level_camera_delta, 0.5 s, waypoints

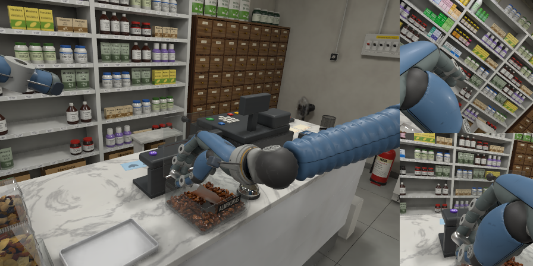R -28 371 670, -56 77 30, -11 -43 90, 14, tips 26 54 198, 41 95 200, 11 93 199, -19 69 90. L -261 43 346, 35 25 90, 89 20 -40, 154, tips 26 17 196, 37 -167 199, 7 -168 200, -22 -169 194. Camera 523, 2 34 94, 100 -7 0

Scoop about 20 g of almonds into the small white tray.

R519503510501501497486t502527491i498484495m499489495r500500500 L500500500t500500500
